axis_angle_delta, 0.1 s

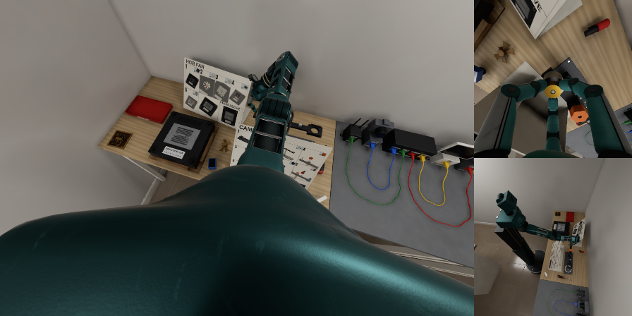R 643 -10 1073, 0 0 -100, 20 -98 0, 26, tips 0 -21 153, 18 10 153, -19 11 153. Base. Camera 89 10 1691, 40 7 -91, 17 -99 0

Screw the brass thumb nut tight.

position: 0.0 0.0 -0.1; rotation: 0.00 0.00 -1.00 4.0; gripper: 1.0; thumb: 0.0 0.1 0.0; index: -0.5 -0.3 0.0; middle: 0.0 0.0 -0.1
base: 0.0 0.0 0.0
